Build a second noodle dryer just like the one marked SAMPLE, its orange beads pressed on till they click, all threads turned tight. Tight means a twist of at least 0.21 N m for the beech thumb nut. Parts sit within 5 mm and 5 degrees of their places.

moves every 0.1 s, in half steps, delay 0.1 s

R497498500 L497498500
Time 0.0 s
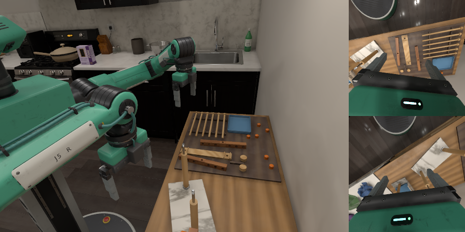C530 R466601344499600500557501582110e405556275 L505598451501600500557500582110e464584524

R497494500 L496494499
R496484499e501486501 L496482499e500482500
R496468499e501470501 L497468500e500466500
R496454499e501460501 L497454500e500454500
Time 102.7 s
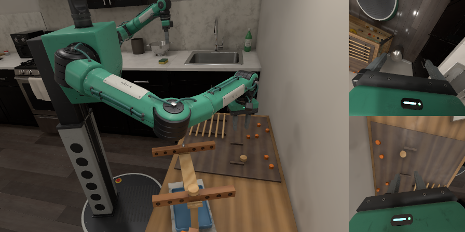C530 R561633437499600499401499489040e491578377 L484569615501600500498500600110e407555650

R499550499e502548504 L499550499e500542500
R499552499e502550504 L497550497e500544500
R497546497e502548504 L497546497e501542501
R497540497e502544504 L497540497e503538500
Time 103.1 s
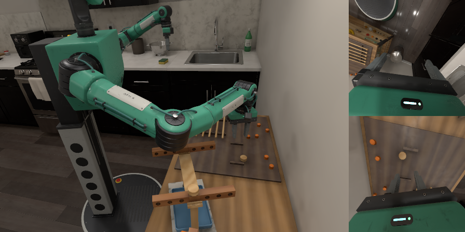C530 R561644437499600499401499489040e491588377 L484580615500600500498500600110e407566650

R497530497e503538503 L497530497e504530501
R499516499e503524503 L497514497e504514501
hold
hold
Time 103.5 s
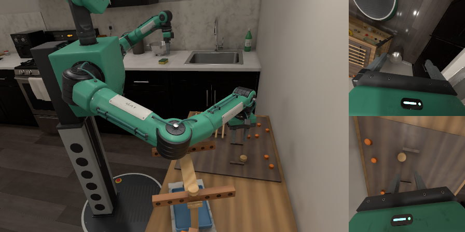C530 R561648437499600499401499489040e492593377 L484584615500600500498500600110e407571650

hold
hold
hold
Re506480500
R499498499e511456497
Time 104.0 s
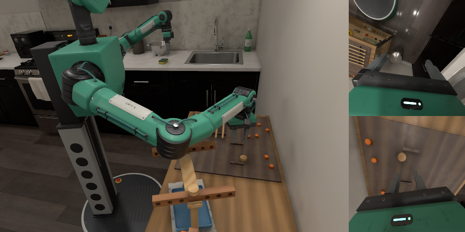C530 R561648437499600499401499489040e492593377 L484584615500600500498500600110e407570650

Re512444495
Re513442498
Re513444503
Re513442506
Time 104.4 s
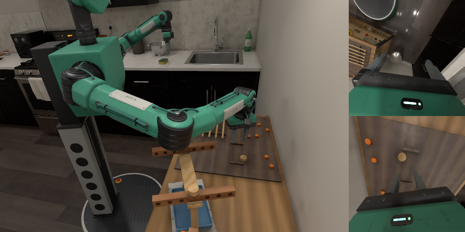C530 R561648437499600499401499489040e494582375 L484585615500600500498500600110e407571650

Re512444508
Re509454508
R499496499
hold
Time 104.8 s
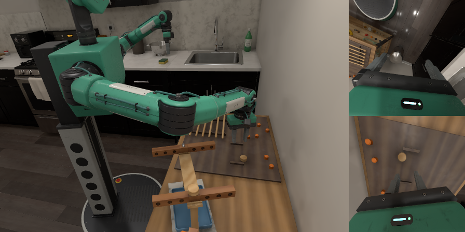C530 R561648437499600499401499489040e496570376 L484585615500600500498500600110e407571650

hold
hold
R506514478500506500500
R513530458501510499500e497512495
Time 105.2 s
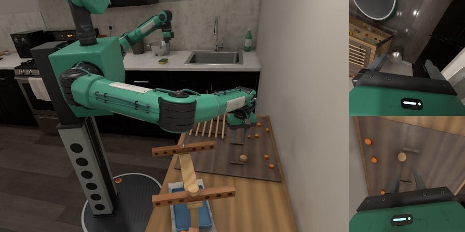C530 R561648437499600499401499489040e496570376 L484584615500600500498500600110e407571650

R515538450501512499500
R513532455501512499500
R505520473
hold
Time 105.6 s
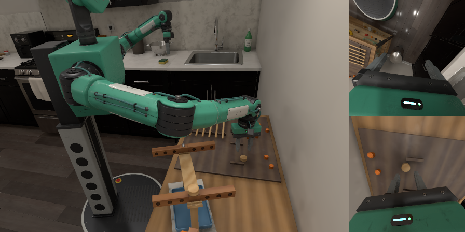C530 R564656428499600499400499498040e494573374 L484584614500600500498500600110e407571650

R499498499500500500500
R497498500
hold
hold
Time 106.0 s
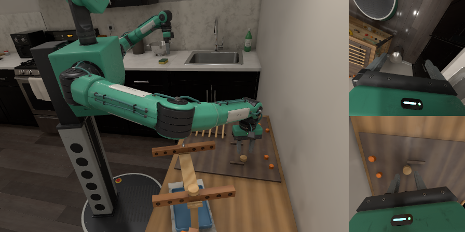C530 R564656428499600499400499498040e494573374 L484584615500600500498500600110e407571650

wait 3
R499512499
R499528499
R497542497
R499542499
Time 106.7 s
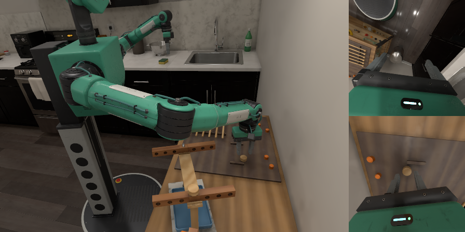C530 R564659428499600499400499498040e494575374 L484584615500600500498500600110e407571650

R499534499
R499524499
R497510497
hold
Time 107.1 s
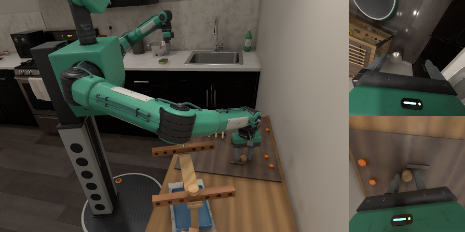C530 R564667428499600499400499498040e494579376 L484584615500600500498500600110e407571650

hold
hold
R499500499501500499460
hold
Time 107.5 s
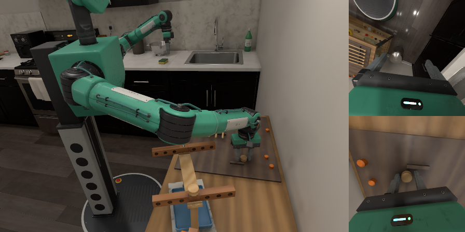C530 R564667428499600500400499498040e494579376 L484584615500600500498500600110e407571650

hold
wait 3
R497484497
R493466496500496500500e500480494
R481446488500484500500e493464478
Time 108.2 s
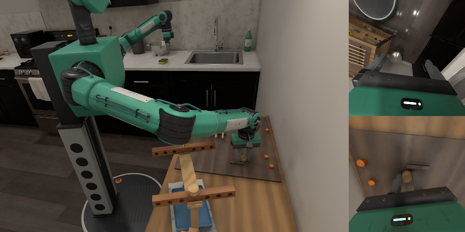C530 R564666428500600500400500498029e494579375 L484585615500600500498500600110e407571650

R465432482500472500500
R447418472501458501500
R431408466500444503500
R421408459499436501500
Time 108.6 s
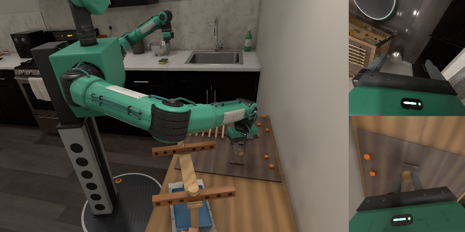C530 R558653425500600500402500479029e490571367 L484585615500600500498500600110e407571650

R418406459500432500500e441456431
R417406458501430501500e437456436
R417404458500430503500
R414410458499430501500
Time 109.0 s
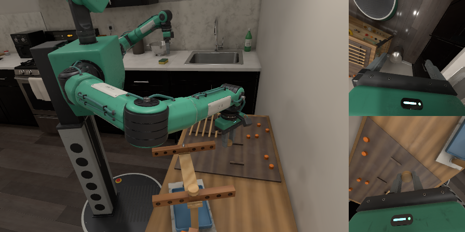C530 R541633417500600500423501436029e477561352 L484584615500600500498500600110e407570650

R415410460499428501500
R414422458500426503500
R412436457500426503500e427486456
R408454456499424501500e419492455
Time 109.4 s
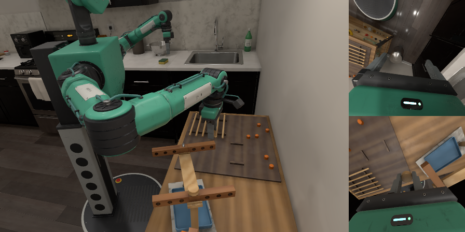C530 R521614408500600500471500404029e457556338 L484584615500600500498500600110e407571650

R407468454500422500500
R411478456500424500500
R418484459500432503500
R434488468499446501500
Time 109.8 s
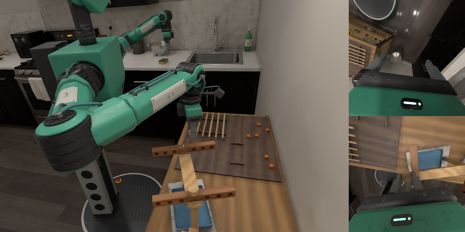C530 R505608400500600500519500402029e443557331 L484584614500600500498500600110e407570650

R453492477499462501500
R475496489500480500500
hold
hold
